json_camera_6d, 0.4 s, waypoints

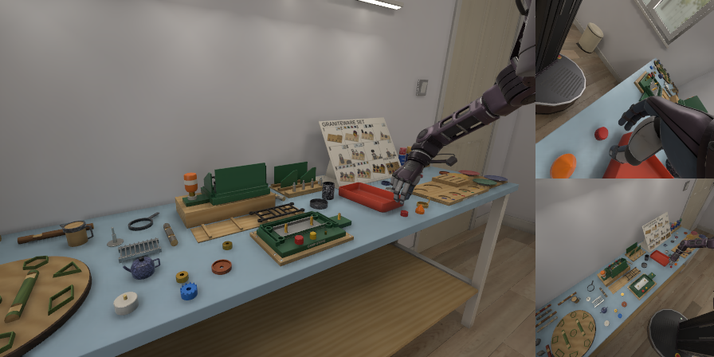R 428 62 814, -7 92 38, -80 18 -57, 32, tips 12 17 104, 20 61 106, 5 62 105, -8 34 55, -18 33 50. Base. Camera 355, -1 -96 -29
{"arm": {"position": [0.428, 0.062, 0.814], "rotation": [0.590, 0.348, -0.729, -0.805, 0.178, -0.566], "gripper": 0.032, "thumb": [0.012, 0.017, 0.104], "index": [0.020, 0.061, 0.106], "middle": [0.005, 0.062, 0.105], "ring": [-0.008, 0.034, 0.055], "little": [-0.018, 0.033, 0.050]}, "base": [0.000, 0.000, 0.000]}

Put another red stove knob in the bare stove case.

{"arm": {"position": [0.431, 0.097, 0.813], "rotation": [0.596, 0.346, -0.724, -0.800, 0.179, -0.573], "gripper": 0.032, "thumb": [0.013, 0.017, 0.104], "index": [0.020, 0.061, 0.106], "middle": [0.005, 0.062, 0.105], "ring": [-0.008, 0.034, 0.055], "little": [-0.018, 0.033, 0.049]}, "base": [0.000, 0.000, 0.000]}
